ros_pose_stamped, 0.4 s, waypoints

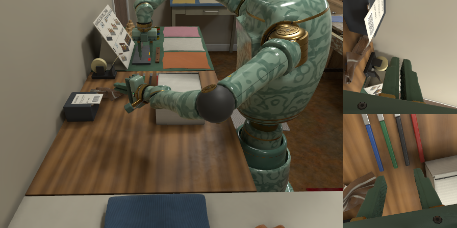R 554 -221 161, 1 0 -100, -100 -2 -1, 40. L 631 103 161, 81 -57 -12, 9 -7 99, 5. Base. Camera 417 988 648, 1 -82 -57, -100 -1 0
right_pose: {position: {x: 0.5535, y: -0.2209, z: 0.1607}, orientation: {x: -0.714, y: 0.700, z: -0.002, w: 0.002}}
right_gripper: {position: 0.0403}
left_pose: {position: {x: 0.6310, y: 0.1031, z: 0.1615}, orientation: {x: 0.663, y: 0.344, z: 0.307, w: 0.590}}
left_gripper: {position: 0.0046}
base: {forward: 0.0000, left: 0.0000, turn_left: 0.000}

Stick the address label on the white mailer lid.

right_pose: {position: {x: 0.5530, y: -0.2210, z: 0.1609}, orientation: {x: -0.714, y: 0.700, z: -0.002, w: 0.003}}
left_pose: {position: {x: 0.6306, y: 0.1030, z: 0.1618}, orientation: {x: 0.663, y: 0.344, z: 0.307, w: 0.590}}
left_gripper: {position: 0.0073}
base: {forward: 0.0138, left: 0.0006, turn_left: -0.002}
